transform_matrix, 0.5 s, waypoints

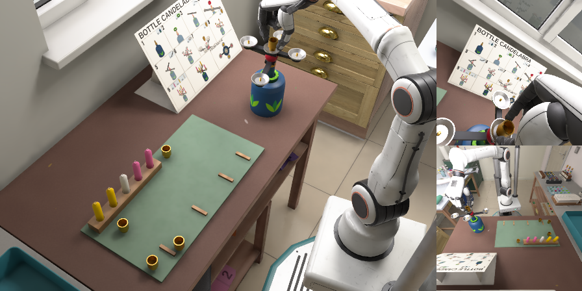R 472 -343 1058, 1 0 -100, 91 -42 0, 17, tips 22 40 176, 22 94 178, 9 63 101, -14 59 90, -31 57 82. Camera 188 834 1934, 24 -62 -75, -93 -37 1
matrix: 0.425 0.905 0.006 0.472 0.905 -0.425 0.005 -0.343 0.007 0.003 -1.000 1.058; gripper: 0.017; thumb: 0.022 0.040 0.176; index: 0.022 0.094 0.178; middle: 0.009 0.063 0.101; ring: -0.014 0.059 0.090; little: -0.031 0.057 0.082

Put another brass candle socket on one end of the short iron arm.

matrix: 0.419 0.908 0.009 0.482 0.908 -0.419 0.008 -0.328 0.011 0.004 -1.000 1.083; gripper: 0.023; thumb: 0.021 0.035 0.176; index: 0.021 0.097 0.178; middle: 0.009 0.062 0.105; ring: -0.014 0.058 0.093; little: -0.030 0.056 0.085
